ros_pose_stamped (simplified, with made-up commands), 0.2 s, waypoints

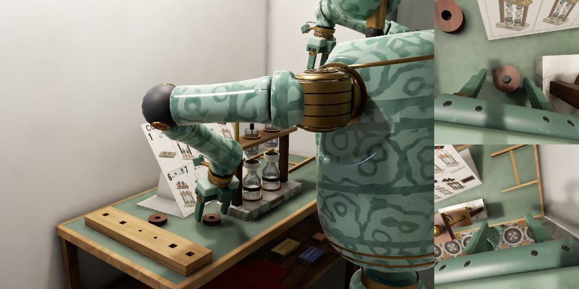R 443 -423 379, 18 0 -98, -1 -100 0, 71. L 472 96 32, 33 -9 -94, -27 -96 0, 76. Base. Camera -297 960 564, 63 -73 -27, -76 -65 -2
right_pose: {position: {x: 0.4430, y: -0.4231, z: 0.3787}, orientation: {x: -0.996, y: 0.004, z: -0.088, w: 0.001}}
right_gripper: {position: 0.0711}
left_pose: {position: {x: 0.4725, y: 0.0961, z: 0.0317}, orientation: {x: 0.975, y: -0.133, z: 0.174, w: 0.025}}
left_gripper: {position: 0.0762}
base: {forward: 0.0000, left: 0.0000, turn_left: 0.000}

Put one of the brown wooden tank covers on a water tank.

right_pose: {position: {x: 0.4427, y: -0.4235, z: 0.3786}, orientation: {x: -0.996, y: 0.004, z: -0.088, w: 0.001}}
left_pose: {position: {x: 0.4725, y: 0.0950, z: 0.0222}, orientation: {x: 0.975, y: -0.133, z: 0.175, w: 0.025}}
base: {forward: 0.0000, left: 0.0001, turn_left: 0.000}
